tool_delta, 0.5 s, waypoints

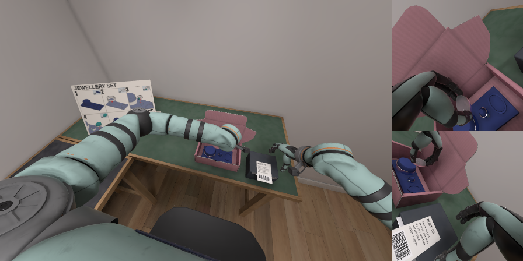R 325 485 262, 0 100 1, -12 0 99, 71, tips 13 -3 105, 18 81 105, 3 81 105. L 127 516 357, -1 100 0, -19 0 -98, 30, tips 13 -18 104, 18 -61 105, 3 -61 105. Base. Head 16 47. Camera 627, -1 75 66, 100 1 0

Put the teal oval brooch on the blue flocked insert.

R501500500501500499499t500501500i500500500m500500500 L537498543501501508486t501490498i499505499m500503499 B500500500
